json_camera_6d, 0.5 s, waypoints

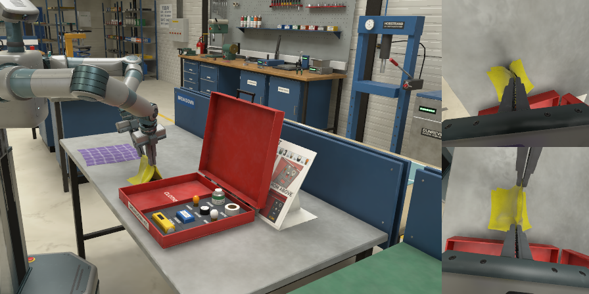R -294 64 1669, -3 79 61, 83 -32 45, 3. L -362 31 1768, 26 95 19, 84 -32 44, 3. Base. Camera 1513, 2 -95 -31
{"right": {"position": [-0.294, 0.064, 1.669], "rotation": [-0.555, -0.524, 0.646, 0.832, -0.322, 0.453], "gripper": 0.003}, "left": {"position": [-0.362, 0.031, 1.768], "rotation": [-0.479, -0.039, 0.877, 0.837, -0.320, 0.444], "gripper": 0.003}, "base": [0.000, 0.000, 0.000]}

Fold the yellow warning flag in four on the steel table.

{"right": {"position": [-0.224, 0.005, 1.696], "rotation": [-0.638, -0.476, 0.605, 0.733, -0.617, 0.286], "gripper": 0.003}, "left": {"position": [-0.298, -0.023, 1.792], "rotation": [-0.417, -0.077, 0.906, 0.761, -0.575, 0.302], "gripper": 0.004}, "base": [0.000, 0.000, 0.000]}
